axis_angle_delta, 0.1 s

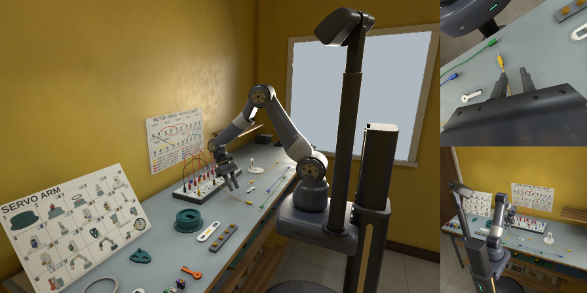R 403 47 83, -50 14 -85, 25 97 1, 30. Base. Camera -106 1036 606, 49 -83 -27, -87 -50 -3

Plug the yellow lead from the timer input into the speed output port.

position: -2.8 -2.2 -1.7; rotation: 0.16 0.94 0.29 13.8
base: 0.0 0.0 0.0
